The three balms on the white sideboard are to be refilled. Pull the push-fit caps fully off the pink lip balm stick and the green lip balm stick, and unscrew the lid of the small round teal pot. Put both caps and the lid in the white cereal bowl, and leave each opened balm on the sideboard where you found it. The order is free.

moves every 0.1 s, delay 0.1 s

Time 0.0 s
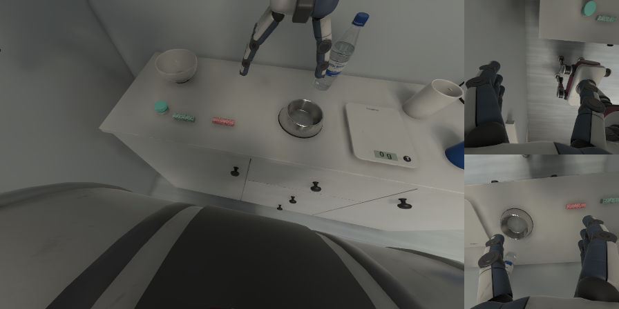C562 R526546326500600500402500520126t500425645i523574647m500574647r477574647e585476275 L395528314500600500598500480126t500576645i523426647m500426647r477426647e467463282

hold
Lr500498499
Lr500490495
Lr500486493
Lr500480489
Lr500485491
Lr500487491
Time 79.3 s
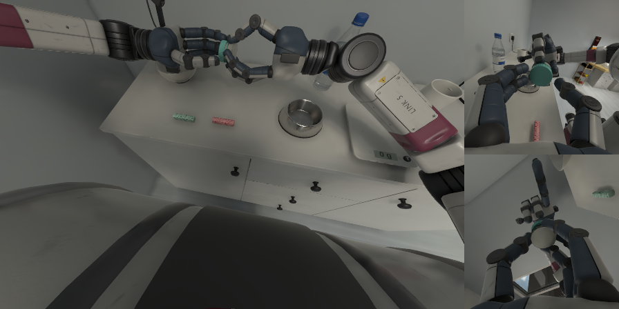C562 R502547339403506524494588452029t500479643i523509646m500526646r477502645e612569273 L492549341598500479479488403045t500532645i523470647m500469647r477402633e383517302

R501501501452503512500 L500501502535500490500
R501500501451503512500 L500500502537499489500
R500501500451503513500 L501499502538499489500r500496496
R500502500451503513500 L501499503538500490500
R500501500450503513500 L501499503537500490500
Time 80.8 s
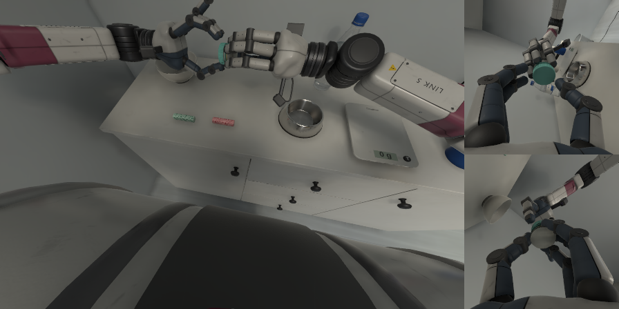C562 R502548339403506525478431431029t500479644i523508646m500525645r477502645e619552274 L492549343597494475499596471045t500532645i523470647m500469646r477403634e383530303

L502504499481503502500
L502504499478504502500
L503503499481504502500
L504501498487503501500
L505500498493501500500
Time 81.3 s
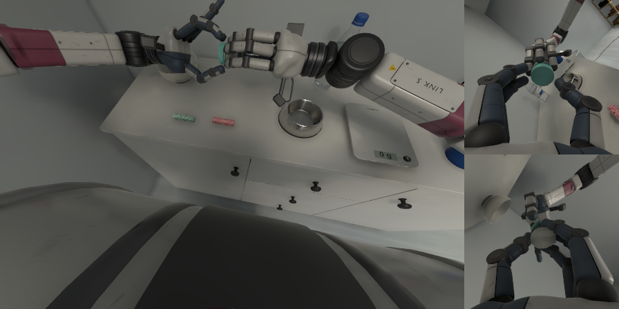C562 R502548339403506525478431431029t500479644i523508646m500525645r477502645e619552274 L493550343595488473493582443044t500532645i523470647m500470646r477402633e385530305

L503500499497500500500
Lt500495500i500506500m500505500
hold
Lt500495500i500506500m500500501
Lt500495500i500506500m500498500
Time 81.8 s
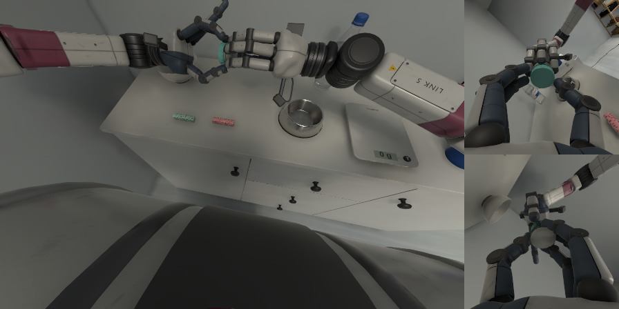C562 R502548339403506525478431431029t500479644i523508646m500525645r477502645e619552274 L494550342595487472493578437038t500529645i523473647m500473647r477402633e386530306

Lt500499500i500506500
Lt500501500i500506500
Lt500492498i500506498m500507499
L501500500t500476491i500517493m500519495r500498498
Lt500469487i500521491m500524493r500502501
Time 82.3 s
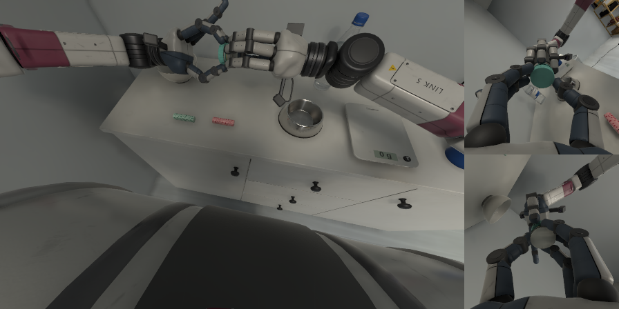C562 R502548339403506525478431431029t500479644i523508646m500525645r477503646e619552274 L494550342595487472493578437034t500526645i523479647m500474646r477402633e386530306

Lt500475490i500518493m500516495r500505504
Lt500473488i500521491m500519493r500504503
Lr500503502
hold
Lr500501500
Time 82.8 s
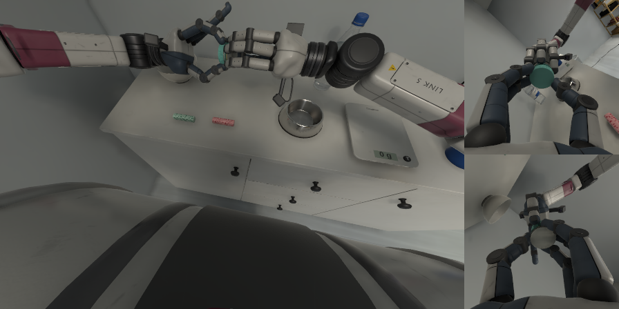C562 R502548339403506525478431431029t500479644i523508646m500525645r477503646e619552274 L495550342595487472493578437030t500524644i523480646m500476646r477411640e386530306

hold
L499500500497500501500
L500500499493501502500
L500500499490502503500t500472487i500523491m500520493
L500500500489502504500t500468484i500525489m500523491
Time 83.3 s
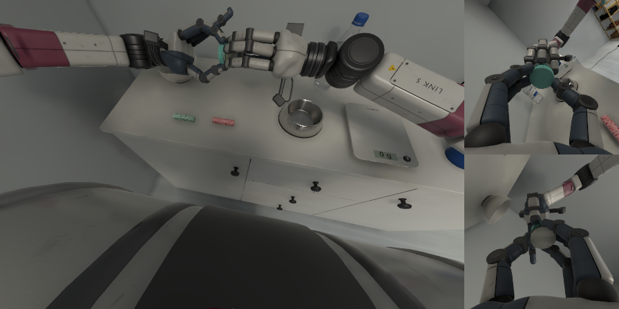C562 R502548339403506525478431431029t500479644i523508646m500525645r477503646e619552274 L495550342595487473491573433030t500524644i523480646m500476646r477416643e386530306

L500500500489502504500t500465481i500528487m500527489
L500500499489502504500t500464480i500529486m500528488
L500500500491501503500
Lt500465481
L499500500
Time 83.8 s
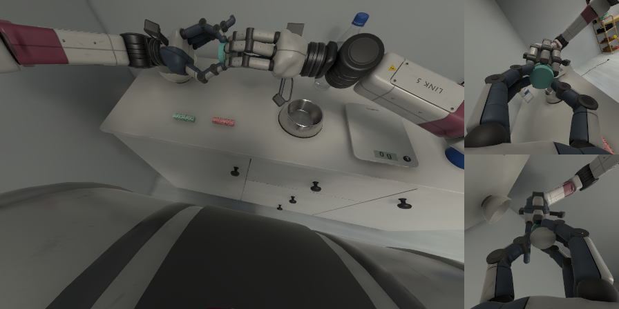C562 R502548339403506525478430432029t500478644i523509646m500525645r477502645e619552274 L495550342595488472485560422029t500523644i523480646m500476646r477416643e386528306

hold
hold
L499500500493501503500
L498500500487502505500
L498500500484503505500
Rt500533483i500472484r500505502 L499501500485503505500
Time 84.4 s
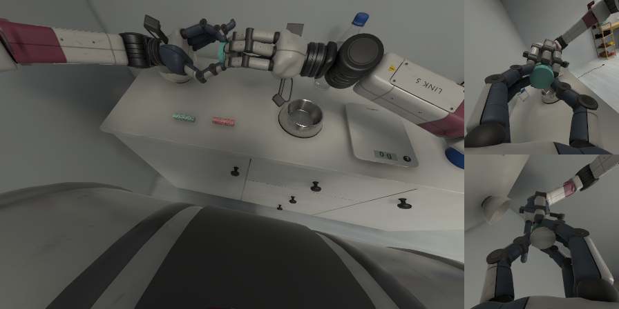C562 R501548339403506525478430432029t500478644i523509646m500525645r477501645e619552274 L494550342595488472482551416029t500523644i523480646m500476646r477416643e386527306

L499500500490502504500
hold
L499500501497500501500
Ri500470483r500507503 L499500501
L499500501498500500500
R501500500 L499499501503499498500
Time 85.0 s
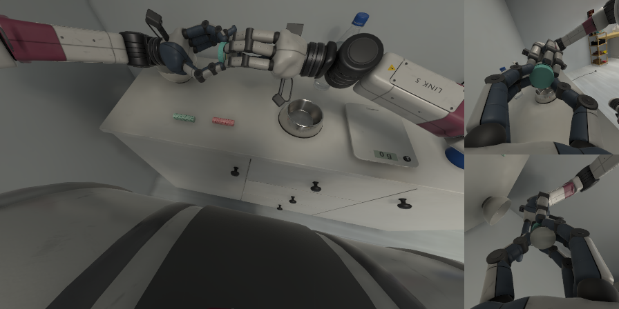C562 R501548339403506525478429433028t500478644i523510646m500525645r477500645e618552274 L494551342595489471478542412028t500523644i523480646m500477645r477416643e387526307

Rt500526488i500477488m500478491r500506502 L499499501508498497500
Rt500509497i500492497m500492498r500502501 L499500501506499498500
Rt500499500i500501500m500501500r500500499 L499500500
Rt500498500i500502500m500502500r500502500
Rt500497500i500503500m500503500r500504500 L499499500499500500500i500531485m500527489
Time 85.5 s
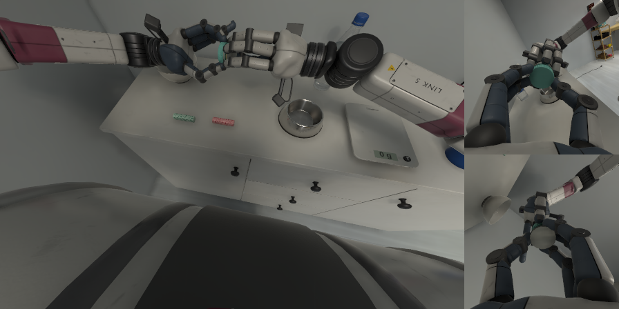C562 R501548339403506525478430432031t500477644i523511646m500526645r477500645e618552274 L494551342595489472481551416028t500523644i523479646m500477645r477416643e387527306

Rt500496500i500503499m500503500r500506501
Rt500487500i500519499m500513501r500522502
Rt500490500i500522498m500515501r500533501
Rt500494501i500522499m500510501r500533501
Ri500507500m500501500r500525500
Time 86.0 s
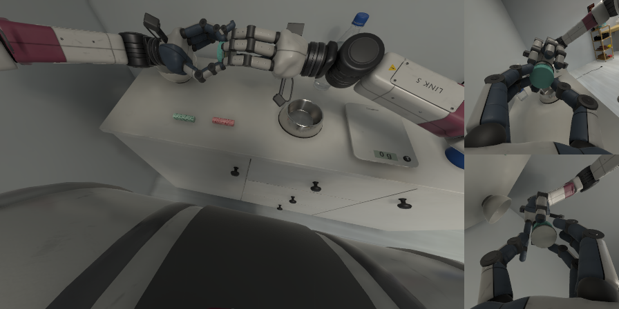C562 R502548339403506525478431431055t500467644i523531646m500540646r477523646e619552274 L494550342595488472481550416028t500523644i523479646m500477645r477416643e386527306

Ri500499501m500495501r500506501
Rm500493500r500497501
Rm500493500
Ri500498500m500495500
hold
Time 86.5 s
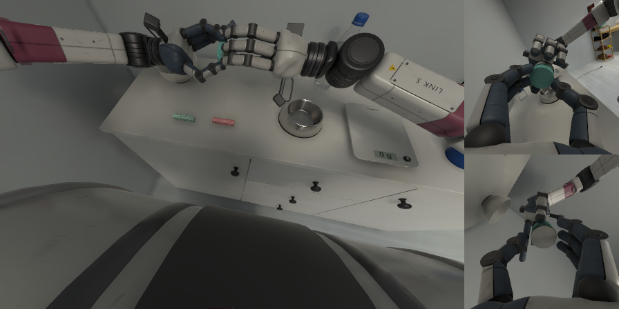C562 R502548339403506525478431431050t500466645i523533647m500534646r477533646e619552274 L494550342595488472481550416028t500523644i523479646m500477645r477416643e386527306

L500500500501500500500
R502500498500503501500 L500500501507500498500
R504500496501506501500 L501500501513499495500
R504500496501506501500 L501499501522499492500
R502500497501504501500 L500498502529499490500
L500498503530499489500
